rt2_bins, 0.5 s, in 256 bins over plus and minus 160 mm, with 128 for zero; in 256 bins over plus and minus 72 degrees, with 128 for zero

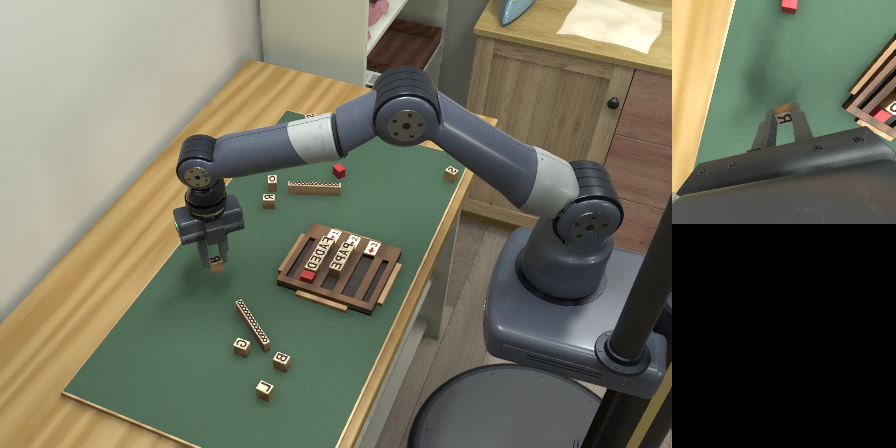R 659 203 81, 1 0 -100, -75 -66 0, 23. Base. Camera 151 1019 1079, 23 -68 -70, -94 -33 1

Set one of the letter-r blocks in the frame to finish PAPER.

0 78 114 137 128 129 201 233 128 128 128
